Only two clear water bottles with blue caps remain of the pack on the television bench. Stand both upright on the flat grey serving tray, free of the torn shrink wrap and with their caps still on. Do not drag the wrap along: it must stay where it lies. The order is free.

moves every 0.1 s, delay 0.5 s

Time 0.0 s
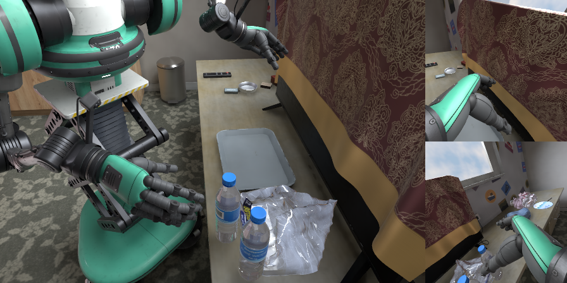C536 R486589346582546533545482413096t515488623i521606624m504606625r487607622l472604602e371609393 L547572451570566472463500407096t515512623i521394624m504394625r487393622l472396602e513494507

hold
R500500502500500501500t500502500i500499500r500497500l500498501 L501498502500499500500
R501501505500501503500t500511503i500494502m500497501 L503497505500498499500
R502503510500503506500t500502501i500498501m500497500e504502506 L506493512499496498500
R503505516499505509500e503501505 L510489519499494497500
R504507522499507512500e503501501 L513485527499491496500
R504509526499508515500e506501496 L515481535498488494500e480490520
R505510528499509517500e511501492 L514479540498487493500e475487521
R505510528499509517500e518501492 L512477541499487493500
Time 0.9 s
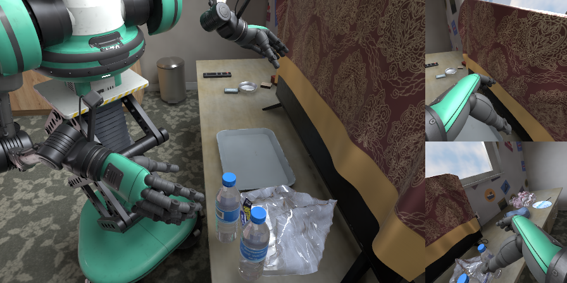C536 R486590348581550531544484412094t515494625i521602625m504604626r487604622l472602603e372609395 L548570454572565474465500406096t515512623i521394624m504394625r487393622l472396602e512494510

R506510529499509517500e523501488 L509480538500488494500
R506510529499509517500e528499482 L507484533500489495500
R506510525499509518500e532496477 L504488524500492496500
R506510520499509518500e537493476 L502492515500495497500
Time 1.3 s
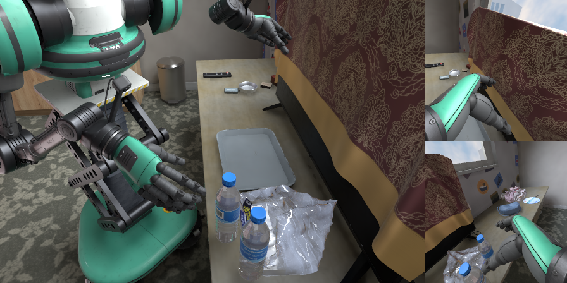C536 R488594358572566522536491407096t515491624i521602625m504603625r487604622l472602603e375610394 L554563468579559483480500402096t515512623i521394624m504394625r487393622l472396602e505491519

R508512517499506514500e531492478 L501495508500497499500
R510518516500503508500e518496490
R509520513500501504500e507500500 L500499501
R507516508
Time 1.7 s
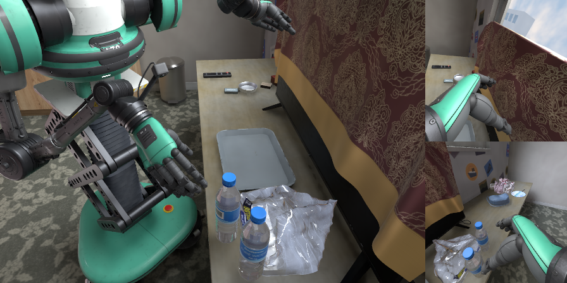C536 R490599369556582512524498403096t515491624i521602625m504603625r487604622l472602603e385609387 L558556482585553495494500400096t515512623i521394624m504394625r487393622l472396602e497491527

R504509503
hold
hold
R501501500
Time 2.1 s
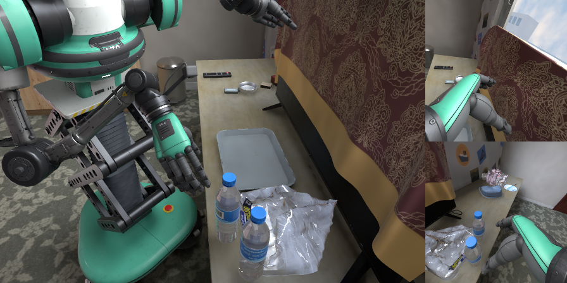C536 R493606375545589508517500402096t515491624i521602625m504603625r487604622l472602603e394608383 L558554484585552497496500400096t515512623i521394624m504394625r487393622l472396602e496490528

R502504500
R504508501t500503501i500499500m500497500r500497500
R508515501t500506501i500494500m500492500r500495500l500496502
R512522502i500492500m500495500r500495500l500493503e500500501
R515529502500500499500m500495500r500495500e502497492
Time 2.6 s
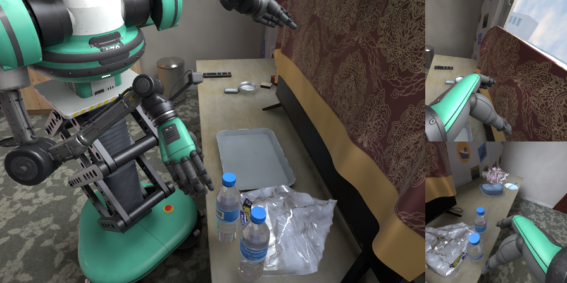C536 R494609376545589508518500402096t515491624i521602625m504603625r487604622l472602603e394608383 L558554484585552497496500400096t515512623i521394624m504394625r487393622l472396602e496490528

R516532502t500502499i500499499m500496500r500495500l500496502e503496490 L500500500
R517535502t500503500i500500499r500496500e505499497
R517534502e507500504
R516531503t500507501i500495501m500497500e508501506
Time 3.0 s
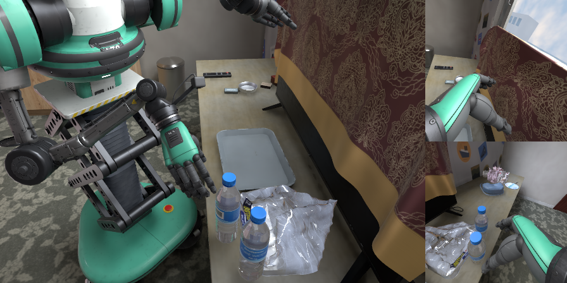C536 R497614377545589508518500402088t515495625i521597627m504598625r488600622l472600604e394608384 L558554484585552497496500400096t515512623i521394624m504394625r487393622l472396602e496490528

R513526502t500501500i500500501m500499500e507500506
R509519502t500504500i500497500m500499500e506500504
R506511501t500498499i500502499m500501500
hold
